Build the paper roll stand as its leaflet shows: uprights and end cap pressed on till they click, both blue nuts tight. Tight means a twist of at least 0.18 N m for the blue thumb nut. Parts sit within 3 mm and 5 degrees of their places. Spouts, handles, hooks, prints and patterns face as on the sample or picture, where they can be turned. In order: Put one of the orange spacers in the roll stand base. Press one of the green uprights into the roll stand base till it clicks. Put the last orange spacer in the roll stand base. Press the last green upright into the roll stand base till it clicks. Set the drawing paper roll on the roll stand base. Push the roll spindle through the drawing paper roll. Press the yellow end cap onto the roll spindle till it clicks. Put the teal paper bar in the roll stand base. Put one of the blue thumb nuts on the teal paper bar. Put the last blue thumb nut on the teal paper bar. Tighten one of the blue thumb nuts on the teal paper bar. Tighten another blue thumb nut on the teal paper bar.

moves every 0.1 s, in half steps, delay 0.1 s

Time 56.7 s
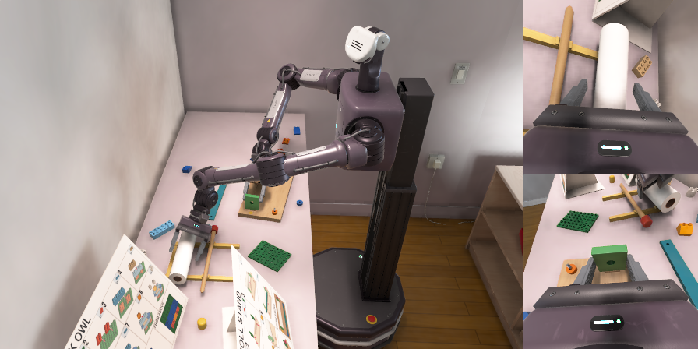C537 R490782577482551416402500521056e531700690 L430786509464572440410458504085e510698516

R504528502
R502534501e492512485
hold
R504536502
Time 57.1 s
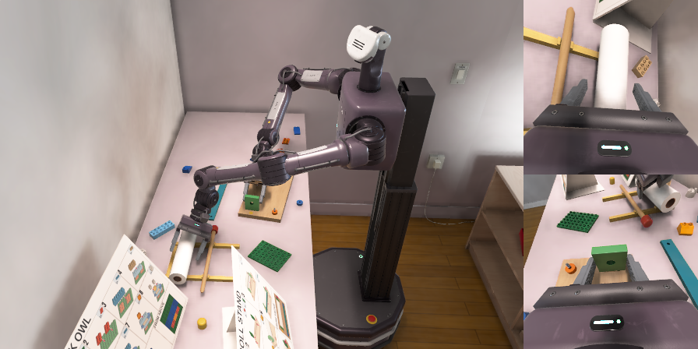C537 R489783577482549415402501521056e531701689 L431786509464571440410457504085e510698517

hold
hold
R504520502
R504506502
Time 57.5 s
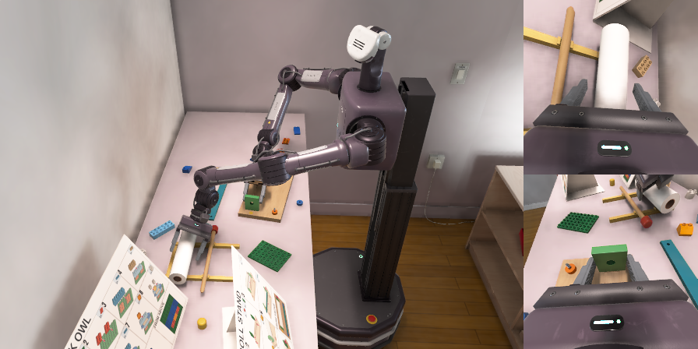C537 R489783577482549415402500521056e531701689 L431786509464571440410457504085e510698517

R502496501
R502488501
R503486499
hold
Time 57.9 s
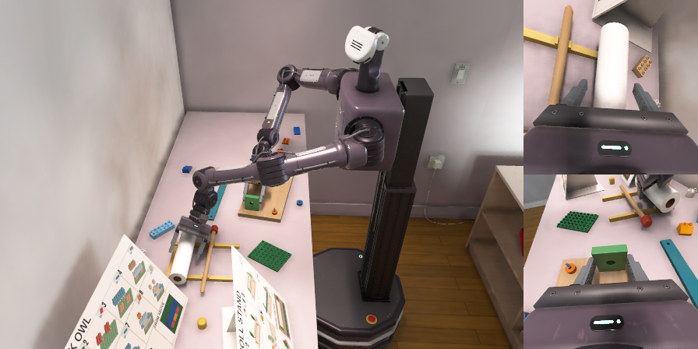C537 R489782577482550415402500521056e531700690 L430786509464572440410458504085e510698517

R504492500
hold
hold
hold
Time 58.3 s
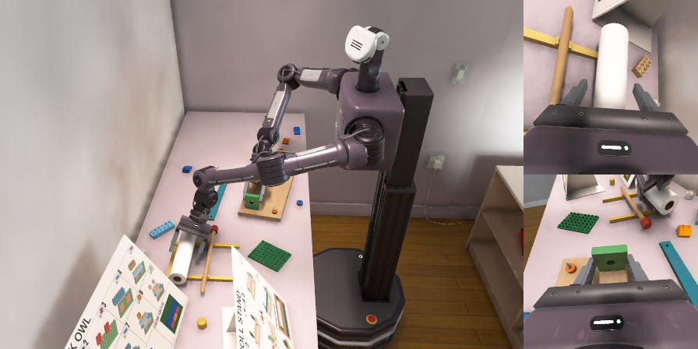C537 R489781577482550415402500521056e531700690 L430786509464572440410458504085e510697516

R502504501
R502508501504500497524
R504506502503500499500
hold
hold
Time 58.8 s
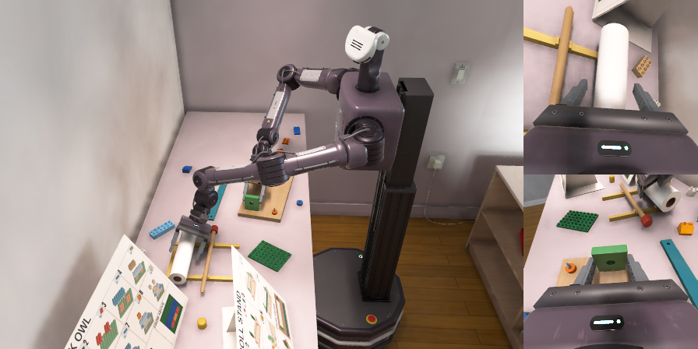C537 R489782577482551416402501521056e531700689 L430786509464572440410458504085e510697516

hold
hold
R502498501
R503480504
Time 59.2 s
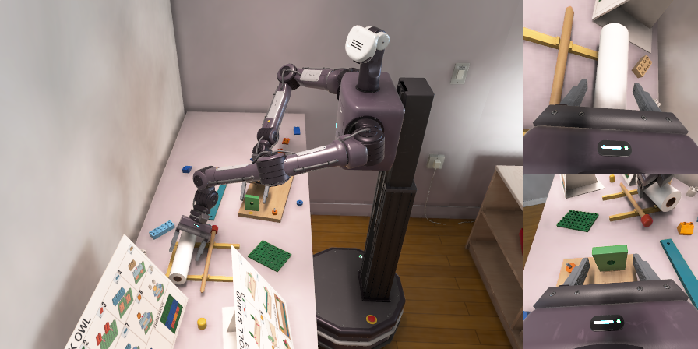C537 R490782577482551416402500521080e531700689 L430786509464571440410458504085e510697516

R505456509
R505444513
R506444516
R505452513
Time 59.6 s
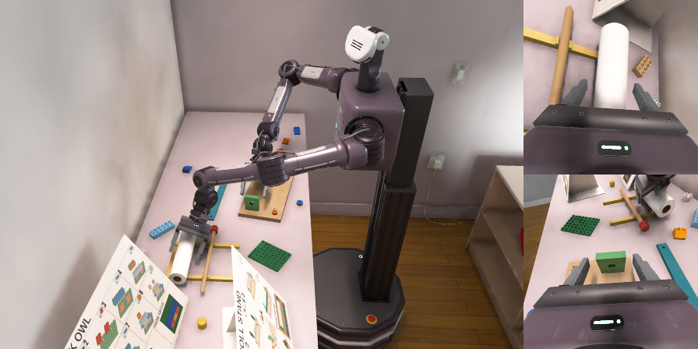C537 R490775579482551416402500521080e533695693 L430786509464572440410458504085e510697517

R504466511
R502482505
R502494501
hold
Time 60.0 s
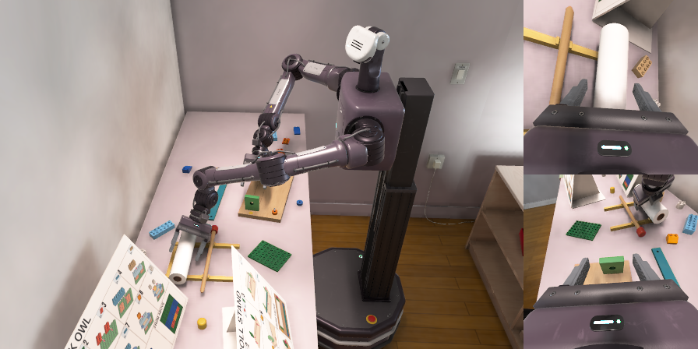C537 R490767582482551416402501521080e536691696 L430786509464571440410458504085e510697517

hold
R503498499
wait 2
L502498501
L502498501498500499468
hold
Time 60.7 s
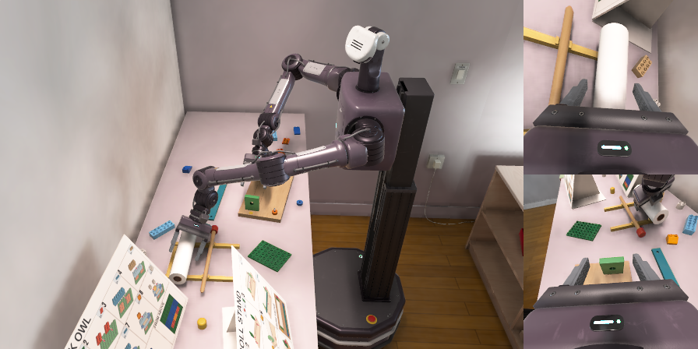C537 R491767581482551416402501521080e536691696 L430786509464571440409458504085e510698517

L504498502500500500500
hold
L503498499
hold
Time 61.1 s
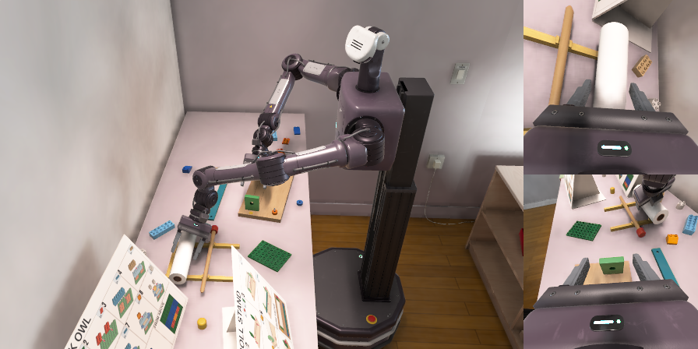C537 R490767581482551416402501521080e536691696 L430786510464571440409458504063e510698517

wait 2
R504500497 L503494499
R513500482 L504476497
R527498462e481504480 L505452498
R544498439e471504469 L508430506502506496500
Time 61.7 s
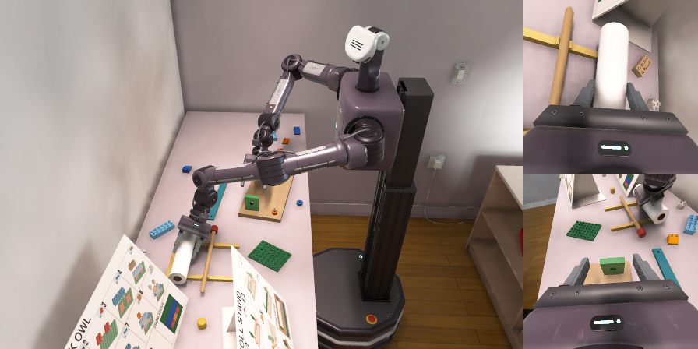C537 R491767580482551416402501521080e535692696 L430785509464571440409458504057e510697516

R556498422 L514420513502514492500
R560498413 L518438524500522485500
R559498413 L521468530500528480500
R561500412 L523480535501530478500
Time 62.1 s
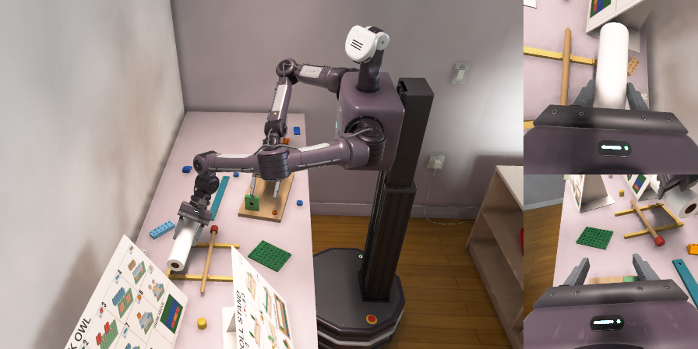C537 R502767564482551416402500521080e528694687 L432771512463574444408464513057e511687510

R561500412 L524480533501530478500
R559498415 L523480535501532478500
R553498423e474522428 L523480535501530478500e504476502
R540498442 L525478536501530478500e498470508
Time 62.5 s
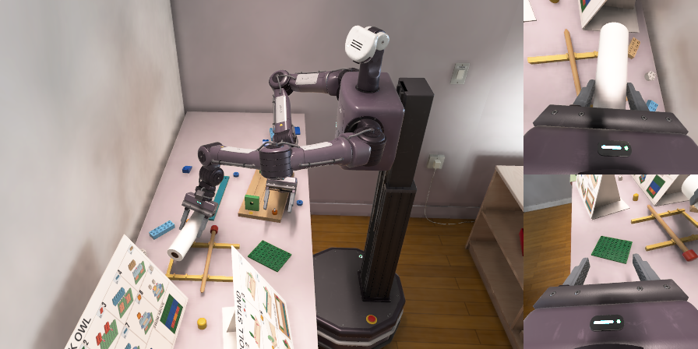C537 R515767544482551416402500521080e521701673 L437767520464581454409479535057e512682505

R529498463 L525478536499532478500e502472505
R515498483 L525480536501532478500e503474504
R506498496 L524484533502528481500e500474509
L517488521501518489500e500480509
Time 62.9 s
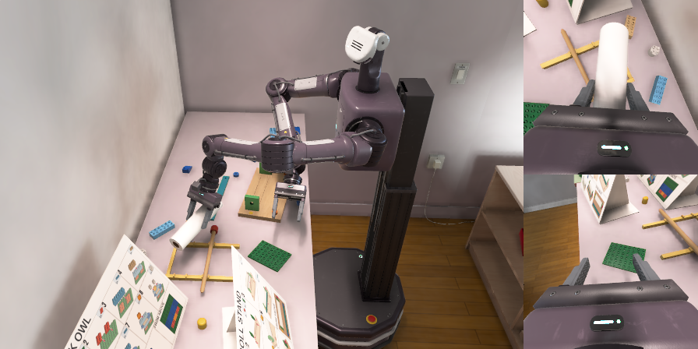C537 R521767535482551416402500521080e518704663 L442763527468587463417494556057e513675505

hold
hold
hold
hold
hold
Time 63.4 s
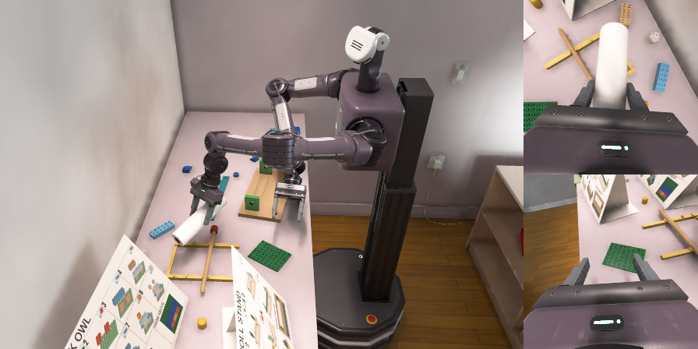C537 R521767535482551416402500521080e518704663 L444763529470589466422497562057e513672506

R503498504 L503496504
R505498504 L503496504
hold
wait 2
L512492517501514494500
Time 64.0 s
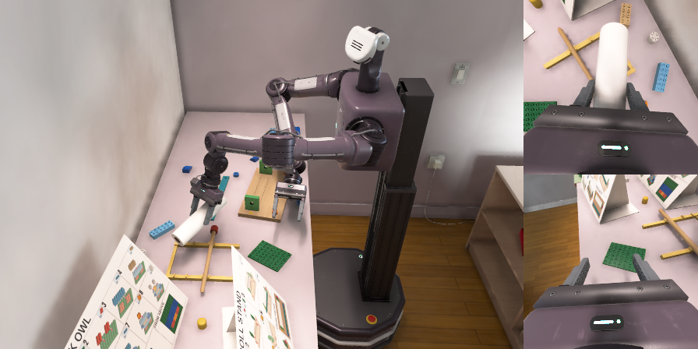C537 R521767535482551416402500521080e518704664 L444763530470589466422497562057e513672506

L522488533501530487500
L528488540502534486500
L528492540504534486500
L528496540504536486500
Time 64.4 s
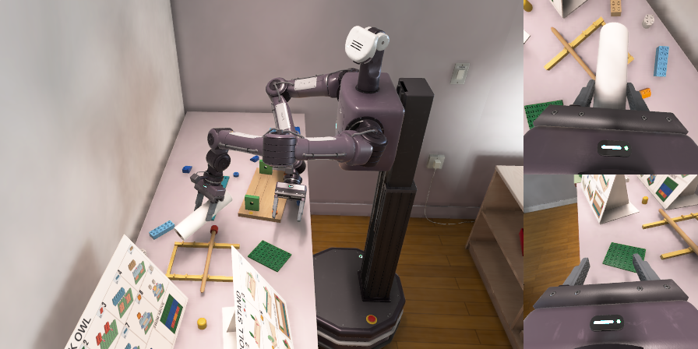C537 R521767535482551416402500521080e518704664 L447761535471591472434502575057e514671504

R502500501 L526496539503536488500
L526496539505536489500
L528496540505536489500
L528498540505534489500
